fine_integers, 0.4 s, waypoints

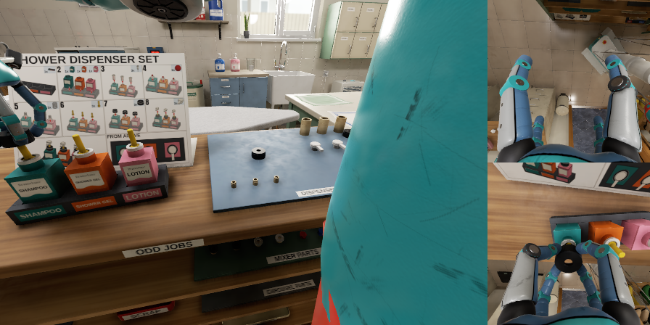R 604 -127 155, 0 0 -100, -100 -1 0, 34, tips 0 -24 123, 23 0 123, 0 23 123, -23 0 123. L 436 285 323, 0 0 -100, 0 -100 0, 126, tips 0 73 123, 73 0 123, 0 -73 123, -73 0 123. Base. Head -58 31. Camera 124 -76 281, 45 -73 -52, -85 -53 0
60350,-12720,15485,22344,-22047,26,3364,0,-2386,12296,2349,0,12306,0,2317,12310,-2349,0,12336,43610,28522,32276,31415,6,-34,12610,0,7272,12312,7279,0,12308,0,-7277,12309,-7279,0,12308,0,0,0,-10128,5415

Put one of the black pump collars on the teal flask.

60343,-12731,14529,22343,-22042,21,1900,0,-1384,11877,884,0,11685,100,818,11710,-733,0,11611,43590,28515,32286,31416,6,-17,12610,0,7273,12311,7280,0,12308,0,-7277,12309,-7280,0,12308,2,-1,-2,-10125,5415
